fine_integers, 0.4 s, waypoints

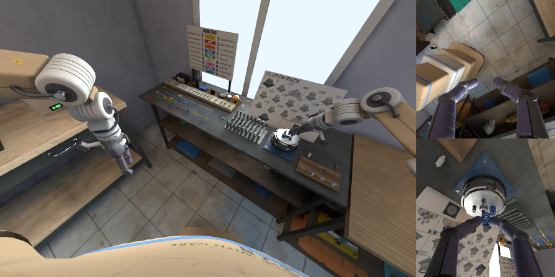R 602 -340 952, 45 14 -88, -29 96 0, 12, tips 0 -14 146, 0 15 146. L 299 321 1002, -11 0 -99, 86 51 -10, 27, tips 0 22 146, 0 -22 147. Base. Head 8 49. Camera 95 11 1437, 64 9 -76, 14 -99 0
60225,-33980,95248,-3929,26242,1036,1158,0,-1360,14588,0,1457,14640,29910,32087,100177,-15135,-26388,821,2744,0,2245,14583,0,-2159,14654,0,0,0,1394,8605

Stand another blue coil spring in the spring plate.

60702,-34247,93362,-3919,26232,1043,0,0,-463,14226,0,169,14129,29903,32061,100182,-15129,-26377,848,2794,0,2270,14576,0,-2206,14640,0,-1,0,1388,8605
